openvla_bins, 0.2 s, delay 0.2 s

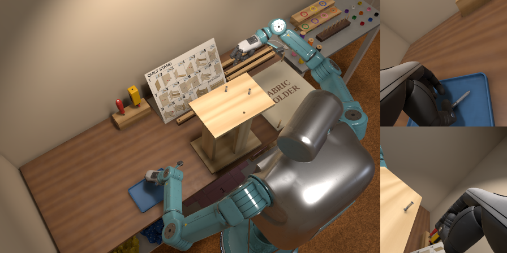R 193 -270 1473, -44 62 65, -80 6 -60, 0, tips 21 44 80, 17 48 125, 6 44 75. L -163 266 1641, 2 51 86, 95 27 -18, 5, tips 18 -32 106, 19 -60 107, 6 -43 74. Base. Camera 2397, -2 -51 -86

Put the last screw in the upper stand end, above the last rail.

128 128 128 128 128 128 0 128 128 128 128 128 128 128 128 128 129 135 138 128 126 125 17 128 128 128 128 128 128 128 128 128 128 128 128
